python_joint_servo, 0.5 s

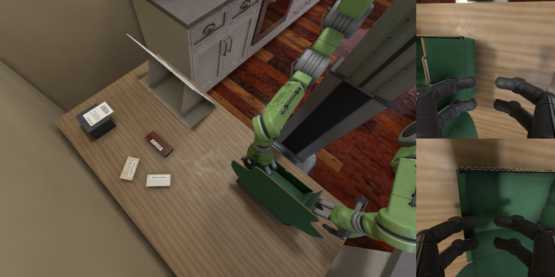R joints -5 -23 56 63 49 -106 -53, 473 -95 880, 13 27 -95, -5 96 27, 20, tips 18 -17 129, 18 19 131, -18 19 130, -18 -19 131. L joints 3 -21 65 55 53 -124 -48, 469 176 911, 0 -17 -98, -1 98 -17, 26, tips 19 20 131, 18 -21 131, -18 -20 131, -18 20 131. Torso joints 812. Base. Camera 767 -116 1625, -31 -27 -91, -69 73 2
right.servo_j([-0.092, -0.403, 0.979, 1.103, 0.847, -1.845, -0.919])
right.gripper.move(0.020)
right.move_thumb(0.018, -0.017, 0.129)
right.move_index(0.018, 0.019, 0.131)
right.move_middle(-0.018, 0.019, 0.130)
right.move_ring(-0.018, -0.019, 0.131)
left.servo_j([0.053, -0.367, 1.132, 0.968, 0.927, -2.158, -0.829])
left.gripper.move(0.026)
left.move_thumb(0.019, 0.020, 0.131)
left.move_index(0.018, -0.021, 0.131)
left.move_middle(-0.018, -0.020, 0.131)
left.move_ring(-0.018, 0.020, 0.131)
torso.move(0.812)
base.move(0.000, 0.000, 0.000)

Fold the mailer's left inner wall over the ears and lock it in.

right.servo_j([-0.086, -0.398, 0.961, 1.099, 0.848, -1.819, -0.942])
right.gripper.move(0.031)
right.move_thumb(0.018, -0.027, 0.137)
right.move_ring(-0.018, -0.019, 0.130)
left.servo_j([-0.067, -0.345, 1.100, 0.946, 0.884, -2.081, -0.762])
left.gripper.move(0.025)
